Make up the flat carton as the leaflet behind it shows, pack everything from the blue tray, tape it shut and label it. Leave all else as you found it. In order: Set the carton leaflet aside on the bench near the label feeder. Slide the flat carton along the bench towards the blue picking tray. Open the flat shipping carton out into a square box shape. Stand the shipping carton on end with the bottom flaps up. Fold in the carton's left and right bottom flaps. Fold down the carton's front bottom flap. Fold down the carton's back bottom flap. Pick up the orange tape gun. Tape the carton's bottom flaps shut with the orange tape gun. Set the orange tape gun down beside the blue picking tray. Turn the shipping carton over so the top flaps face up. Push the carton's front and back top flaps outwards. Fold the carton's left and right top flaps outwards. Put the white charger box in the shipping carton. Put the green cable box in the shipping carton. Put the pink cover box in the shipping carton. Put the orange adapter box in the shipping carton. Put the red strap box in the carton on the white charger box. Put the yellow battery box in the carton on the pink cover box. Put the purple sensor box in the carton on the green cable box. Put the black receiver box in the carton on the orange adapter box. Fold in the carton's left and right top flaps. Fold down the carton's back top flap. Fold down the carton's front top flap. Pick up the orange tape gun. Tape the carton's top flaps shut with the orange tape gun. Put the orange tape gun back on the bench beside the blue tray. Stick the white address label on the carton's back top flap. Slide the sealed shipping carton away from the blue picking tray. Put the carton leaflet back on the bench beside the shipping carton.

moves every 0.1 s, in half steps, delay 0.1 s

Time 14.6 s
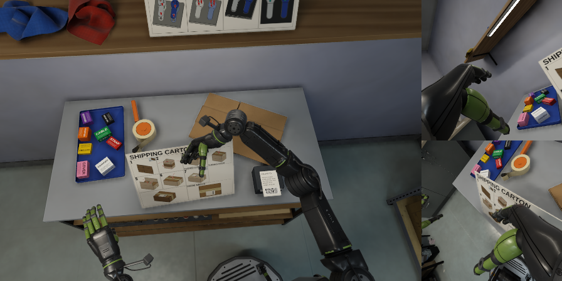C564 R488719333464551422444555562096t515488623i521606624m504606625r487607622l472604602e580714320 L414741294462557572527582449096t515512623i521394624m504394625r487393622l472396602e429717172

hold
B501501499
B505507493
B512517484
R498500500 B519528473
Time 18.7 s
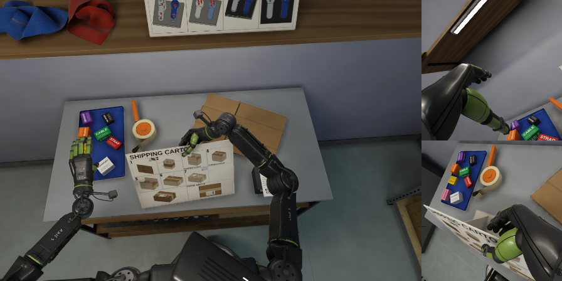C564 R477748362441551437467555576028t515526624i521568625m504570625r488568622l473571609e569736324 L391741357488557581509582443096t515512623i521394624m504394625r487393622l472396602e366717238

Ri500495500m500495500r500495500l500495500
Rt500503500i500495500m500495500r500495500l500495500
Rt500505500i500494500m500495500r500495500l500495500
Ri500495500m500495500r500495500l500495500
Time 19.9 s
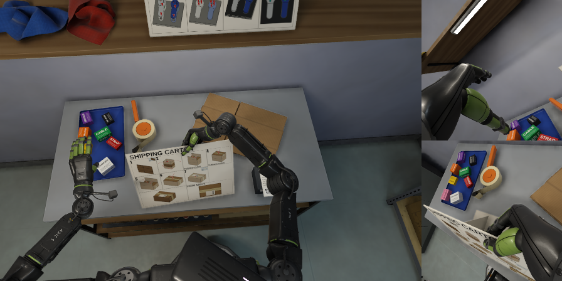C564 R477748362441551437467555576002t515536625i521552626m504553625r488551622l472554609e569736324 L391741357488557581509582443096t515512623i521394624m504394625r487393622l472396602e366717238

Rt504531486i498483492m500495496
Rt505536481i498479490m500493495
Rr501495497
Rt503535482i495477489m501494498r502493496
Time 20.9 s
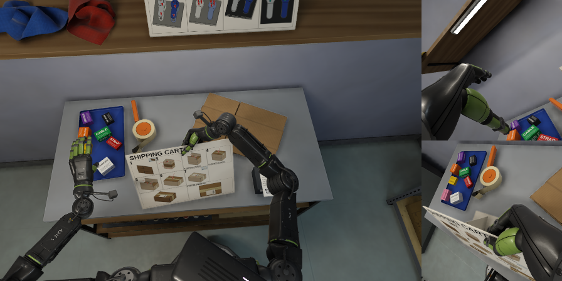C564 R477748362441551438467555577000t515539624i521551626m504550624r488548622l472549609e569736324 L391741357488557581509582443096t515512623i521394624m504394625r487393622l472396602e366717238

R504452499
R502438498
R503440495
R510438497498502502500
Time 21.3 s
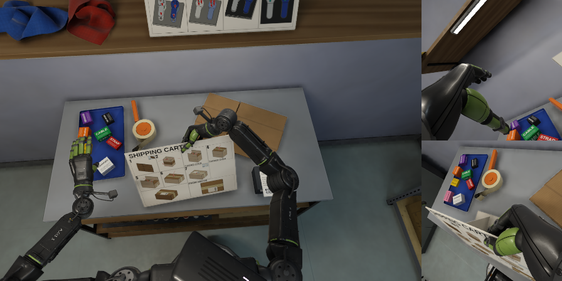C564 R477739362441551438467555577000t515539624i521551626m504550624r488548622l472549609e568730326 L391741357488557581509582443096t515512623i521394624m504394625r487393622l472396602e366717238

R518438499498504502500
R526438500498506500500
R532436499500508500500
R536436499500508500500
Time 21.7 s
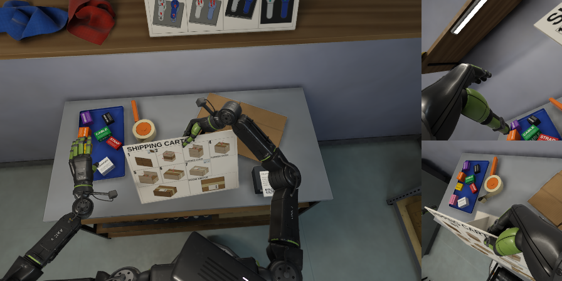C564 R482725362438551440470555578000t515539624i521551626m504550624r488548622l472549609e570724326 L391741357488557581509582443096t515512623i521394624m504394625r487393622l472396602e366717238

R536440499498508500500
R522462499 L502498498
R510486499
R502496498500500500500
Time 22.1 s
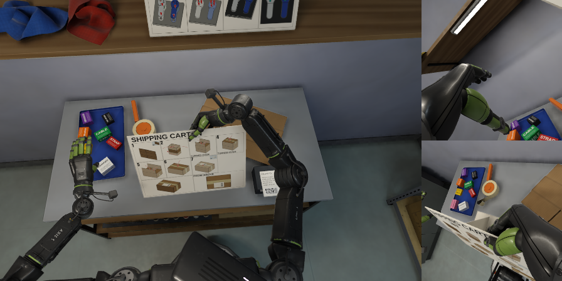C564 R486717363436551442473555579000t515539624i521551626m504550624r488548622l472549609e572720326 L391741357488557581509582443096t515512623i521394624m504394625r487393622l472396602e366717238

hold
R510498499500502500500e510498497
R547498503498512500500e541502488
R584496508498522500500e568510478
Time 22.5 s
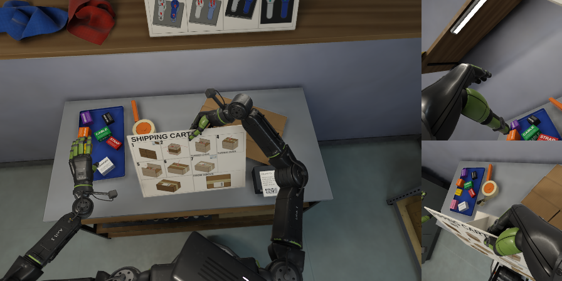C564 R487717363435551444474555579000t515539624i521551626m504550624r488548622l472549609e576720325 L391741357488557581509582443096t515512623i521394624m504394625r487393622l472396602e366717238

R603496512500528500500e579512471
R605496511500528500500e576508467
R600496510498528500500
R598498510498528500500
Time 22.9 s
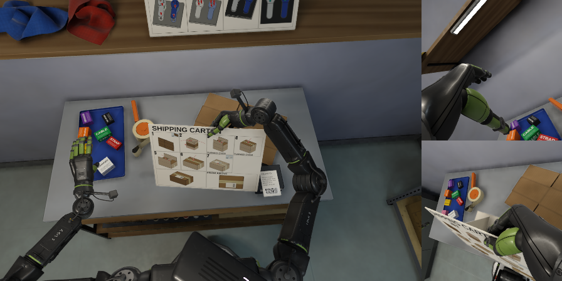C564 R511717367423551461494555583000t515539624i521551626m504550624r488549622l472549609e593722317 L392741357488557581508582443096t515512623i521394624m504394625r487393622l472396602e366717238

R598498510500526500500
R598498510500526500500
R600498510498528500500
R600496510498528500500
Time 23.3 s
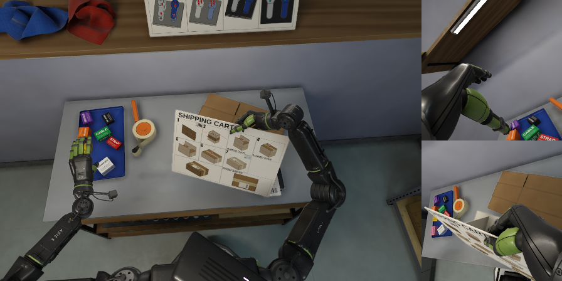C564 R529717370418551475509555583000t515539624i521551626m504550624r488549622l472549609e606723308 L391741357488557581509582443096t515512623i521394624m504394625r487393622l472396602e366717238

R598496510500528500500
R596496511500528500500
R596498507498528500500e540490456
R596498505498530500500
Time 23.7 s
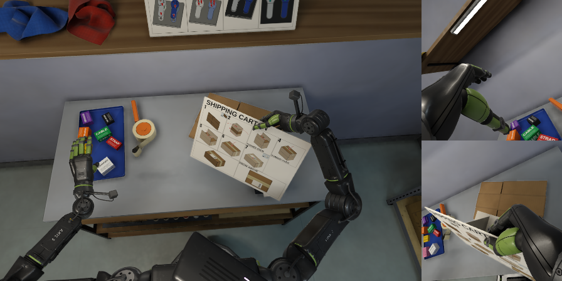C564 R551717374414551493526555579000t515539624i521551626m504550624r488549622l472549609e616723299 L392741357488557581508582443096t515512623i521394624m504394625r487393622l472396602e366717238

R593498501500530500500
R591500497500532500500
R590502493500532500500
R587500490500534500500t503534482
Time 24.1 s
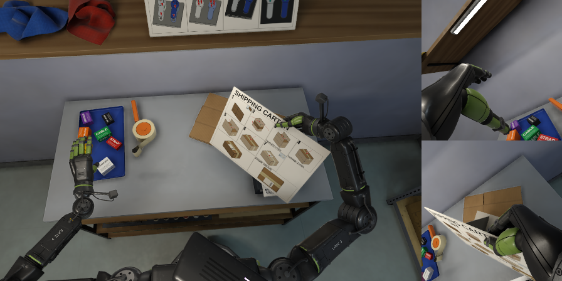C564 R574718375415551516546555569000t515539624i521551626m504550624r488549622l472549609e623722288 L392741357488557581508582443096t515512623i521394624m504394625r487393622l472396602e366717238

R585500488500534500500
R583500486500534500500
R583500484500536500500
R583502484498536500500
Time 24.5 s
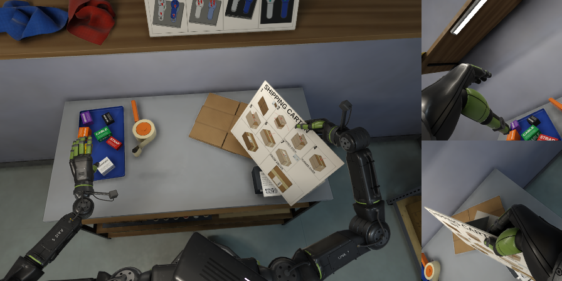C564 R590718374421551535561555557000t515539624i521551626m504550624r488549622l472549609e629721277 L392741357488557581508582443096t515512623i521394624m504394625r487393622l472396602e366717238

R583500484498534500500
R583500486500534500500
R583502486500536500500
R581502486500536500500
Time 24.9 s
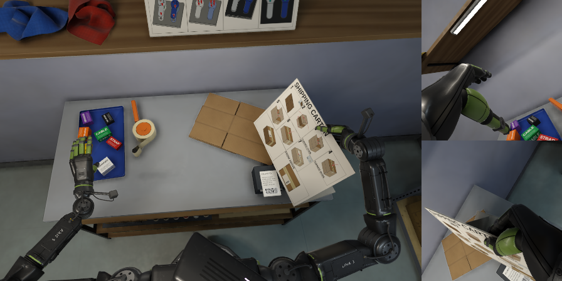C564 R612720372436551557575555536000t515539624i521551626m504550624r488549622l472549609e632719268 L392741357488557581508582443096t515512623i521394624m504394625r487393622l472396602e366717238

R581500486500536500500
R581500486500536500500
R581500486500536500500
R573500488500532500500
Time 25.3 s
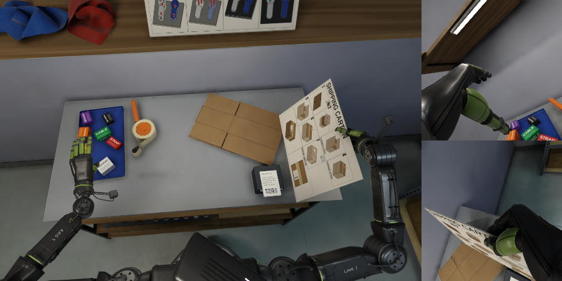C564 R630721370453551572582555514000t515539624i521551626m504550624r488549622l472549609e633718263 L392741357488557581508582443096t515512623i521394624m504394625r487393622l472396602e366717238

R545498490500520500500
R513496494
R500496498
R496496499502500502500
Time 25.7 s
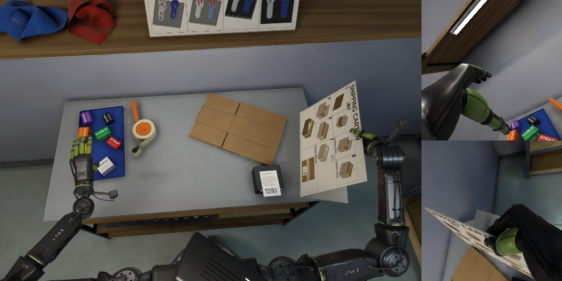C564 R637721369460552576583555507000t515539624i521551626m504551624r488549622l472549609e633718263 L392741357488557581508582443096t515512623i521394624m504394625r487393622l472396602e366717238

hold
hold
hold
hold
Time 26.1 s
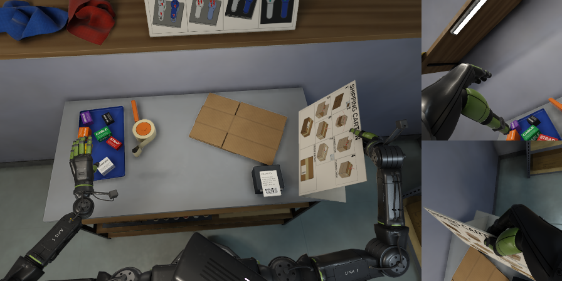C564 R637721370460551576583555507000t515539624i521551626m504551624r488549622l472549609e633718262 L392741357488557581508582443096t515512623i521394624m504394625r487393622l472396602e366717238

R497494496
R493494497
hold
hold
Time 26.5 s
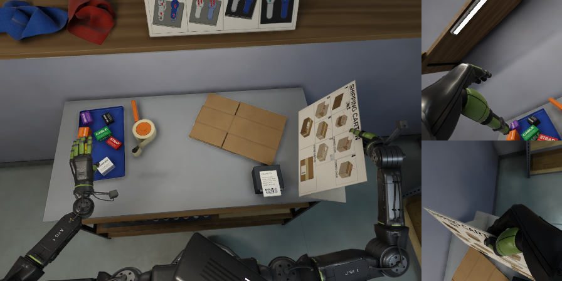C564 R636721370460551576583555507000t515539624i521551626m504551624r488549622l472549609e633718262 L392741357488557581508582443096t515512623i521394624m504394625r487393622l472396602e366717238

hold
R499522492
R496550488502502502500
R498562484
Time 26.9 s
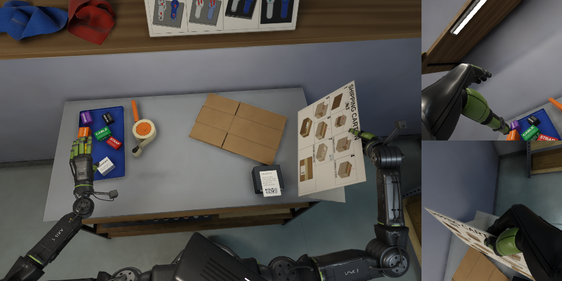C564 R636725369460551576583555507000t515539624i521551626m504551624r488549622l472549609e633717258 L392741358488557581508582443096t515512623i521394624m504394625r487393622l472396602e366717238

R498560484502502502500
R498558486
R496558488500502502500
R497550490
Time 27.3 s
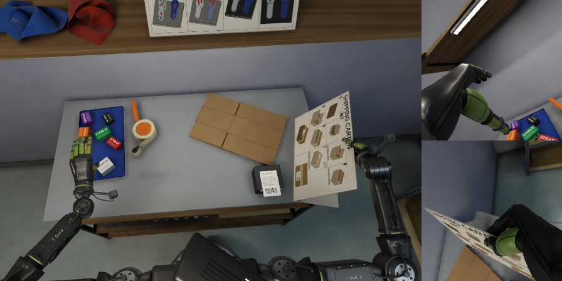C564 R635741367461550578583556506000t515539624i521551626m504551624r488549622l472549609e634714252 L392741357488557581508582443096t515512623i521394624m504394625r487393622l472396602e366717238

R499538492
R499528494
R497522496
R497510496
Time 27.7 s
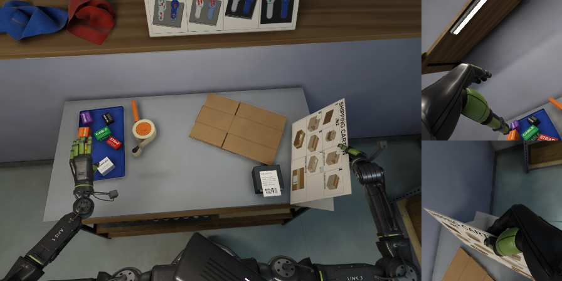C564 R635748366461550578583556506000t515539624i521551626m504551624r488549622l472549609e634713250 L392741357488557581508582443096t515512623i521394624m504394625r487393622l472396602e366717238

R499502496
hold
hold
R500502498500500500500t502526488i498482492m501495498r501496498
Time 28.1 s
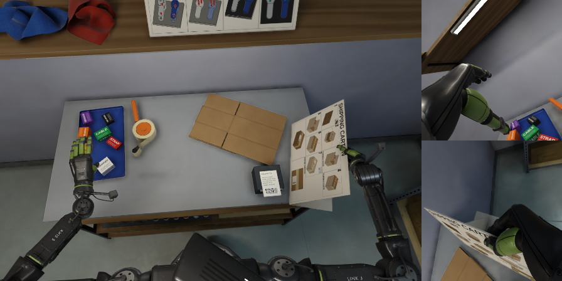C564 R635749366461549578583556506000t515538624i521551626m504550624r488548622l472549609e634713250 L392741357488557581508582443096t515512623i521394624m504394625r487393622l472396602e366717238

Rt500509497i500494498m500498499r500499499
Rt500499500i499501500m500501500r500501500l500501500
Rt499497500i498504500m499504500r500504500l500504500
Rt500496499i500508501m500506500r500504500l499505500
R498500500t499485499i500521499m500513500r500518500l498520501
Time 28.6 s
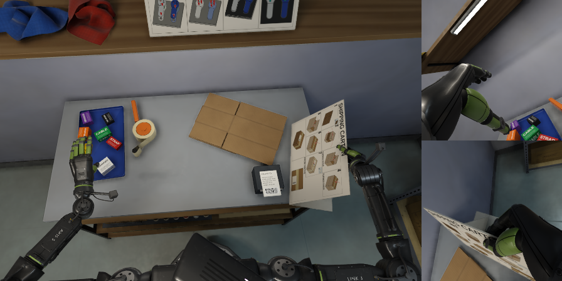C564 R635749366461549578583556506005t515534624i521554626m503553624r488551622l472552609e634713250 L392741357488557581508582443096t515512623i521394624m504394625r487393622l472396602e366717238

Rt499476499i500522499m500517501r500522501l499523501
Rt500484500i500517499m501514501r500518500
Rt500493500m500514501r500510500l501510499
Rr500507499l502507499
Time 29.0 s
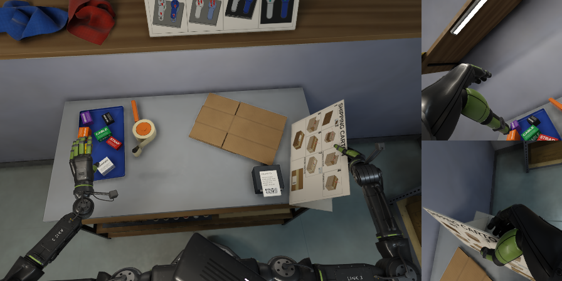C564 R635749366461549578583556506042t515515624i521575625m504569624r488572622l471574610e634713250 L392741357488557581508582443096t515512623i521394624m504394625r487393622l472396602e366717238

Rt500502501m500505501
R500498498r500503500
Rt500501500
hold
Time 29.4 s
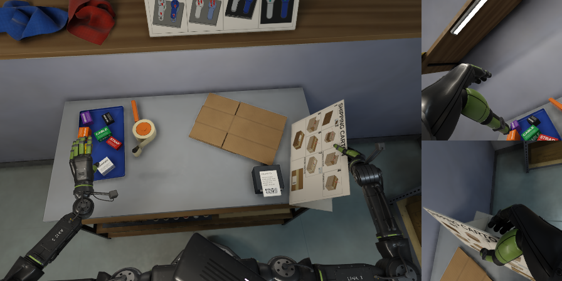C564 R635749366461549578583556506044t515517624i521577626m504576626r488577622l473579609e634713250 L392741357488557581508582443096t515512623i521394624m504394625r487393622l472396602e366717238

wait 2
R502494498
R512476496
R521458495
R525450494
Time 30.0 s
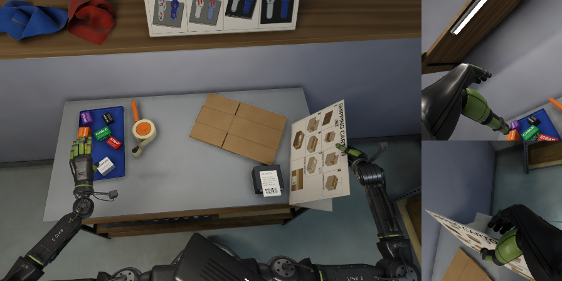C564 R639743365461549578583556506044t515517624i521577626m504576626r488577622l473579609e634712250 L392741357488557581508582443096t515512623i521394624m504394625r487393622l472396602e366717238

R527448494
R525448494
R523452495
R516470496
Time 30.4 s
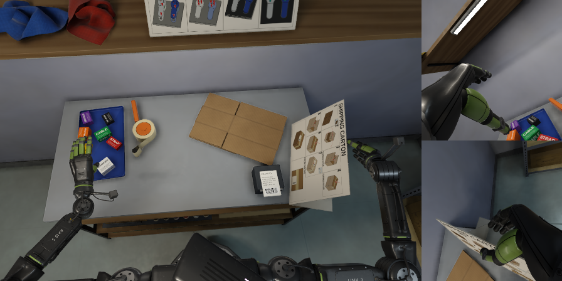C564 R644733364461549578583556506044t515517624i521577626m504576626r488577622l473579609e634713251 L392741357488557581508582443096t515512623i521394624m504394625r487393622l472396602e366717238

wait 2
R498496498
hold
Rt500494501i500509500m500504500r500501500
Rt499476500i500525497m500516499r500510500l499504499
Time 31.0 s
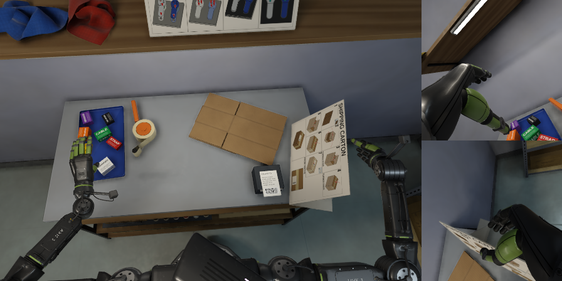C564 R644733364461549578583556506046t515517624i521578626m504577626r488577622l473579609e634713251 L392741357488557581508582443096t515512623i521394624m504394625r487393622l472396602e366717238

Rt499460493i500543488m500535494r500525497l499513498
Rt500458486i500541484m500542488r500543488l497533487
Rt499469484m500537485r500542484l497538479
Rt500483487i500514491r500529486l499528480
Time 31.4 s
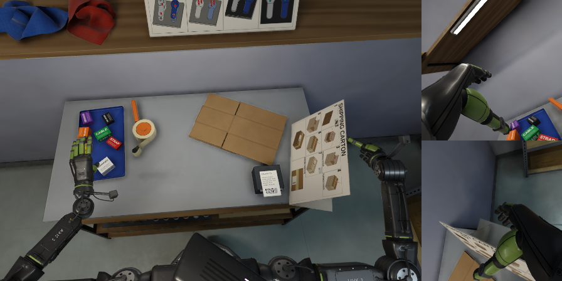C564 R644733364461549578583556506096t514469612i521625611m504624613r488623610l469615594e634713251 L392741357488557581508582443096t515512623i521394624m504394625r487393622l472396602e366717238

Rt501493492i500506495m500511492r500514491l500515486
Rt501497496m500504497l500506492
R492496503500498498500l500504496 L506502497500502500500
R455486523494484485500l499503496 L542518496500512500500
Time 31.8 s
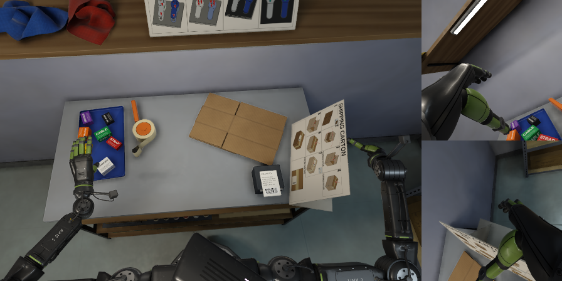C564 R643733365461551577584554507096t515464606i521630607m504630608r488631604l470623586e634713251 L393742357489557581507582443096t515512623i521394624m504394625r487393622l472396602e366717238

R411476545490470473500 L580536495500520500500
R391474558487464467500e491536590 L598546496500524500500
R389480560487462465500e482528598 L601546498500526500500
R391500556487462465500 L600546496500528500500
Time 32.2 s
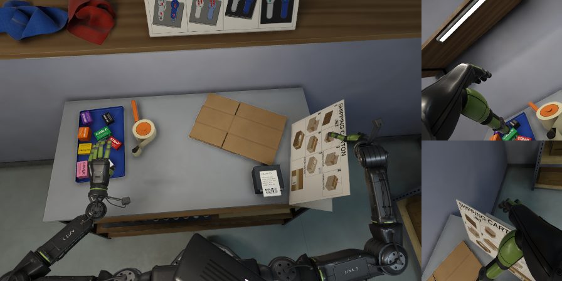C564 R620729376457568559590534527096t515464606i521630607m504630608r488631604l469625583e631720269 L416752357504557582497582443096t515512623i521394624m504394625r487393622l472396602e366723245

R394524551489462467500 L600544494500528500500
R402544546490466471500 L600542492500526500500
R407560544490468473500 L602542492500526500500
R409570543490468473500 L600542494500526500500
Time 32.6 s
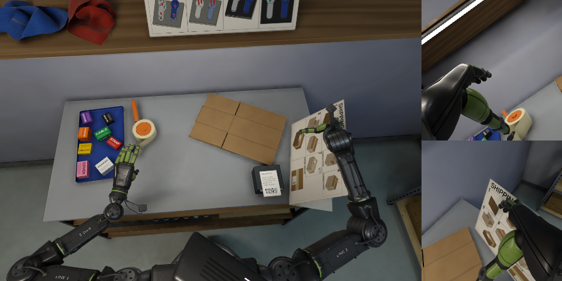C564 R601739385460580544587519545096t515464606i521630607m504630608r488631604l469625583e624725285 L436760355518557580487582444096t515512623i521394624m504394625r487393622l472396602e368733254

R411572543490470473500 L600544496500526500500e521550550
R411572541490470473500e456520561 L600544496500526500500e528550553
R411570541490470473500 L592538495500524498500e529548546
R411568541492470473500 L558524494500516498500
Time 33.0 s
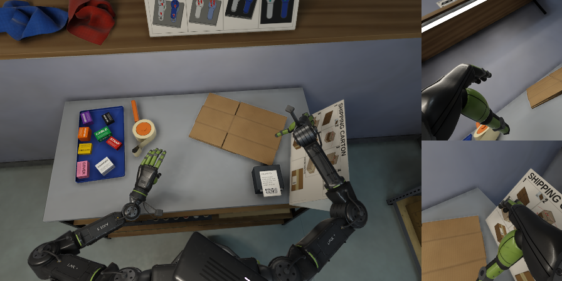C564 R580757396470592527575505566096t515464606i521630607m504630608r488631604l469625583e615730299 L460771355535557574476582448096t515512623i521394624m504394625r487393622l472396602e374744265

R409572541492470473500
R409572541490470473500
R409572541490470473500
R409570541490470473500
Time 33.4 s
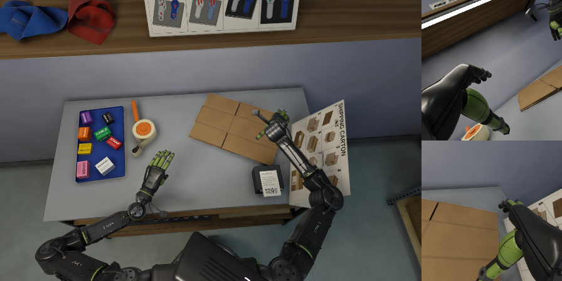C564 R563772404483597516560497580096t515464606i521630607m504630608r488631604l469625583e599735312 L460771354535557574476582448096t515512623i521394624m504394625r487393622l472396602e375746266

R409572541490470473500e406510550
R409572541492470473500
R417564538492472475500
R449538521496482484500
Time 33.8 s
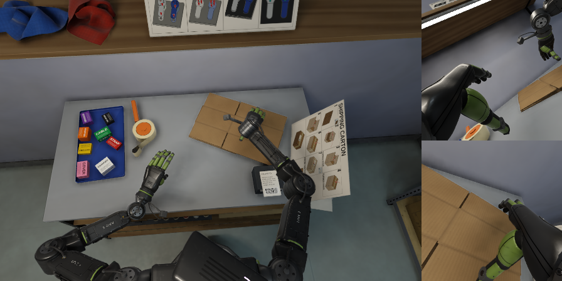C564 R542789413502600506538494592096t515464606i521630607m504630608r488631604l469625583e577738322 L460771355535557574476582448096t515512623i521394624m504394625r487393622l472396602e375746266

R485510506
hold
hold
hold
